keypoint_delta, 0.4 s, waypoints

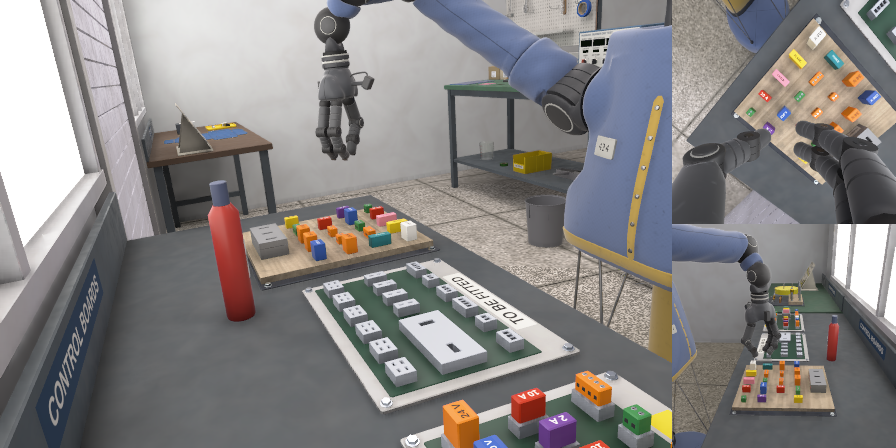R -1 194 1182, 0 100 0, -54 0 -84, 30, tips 0 -28 176, 15 24 178, -15 24 178. Base. Camera 1330, -3 30 95, 99 11 0

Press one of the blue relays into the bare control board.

R500575499512500482487500522t500501500i500501500m500501500
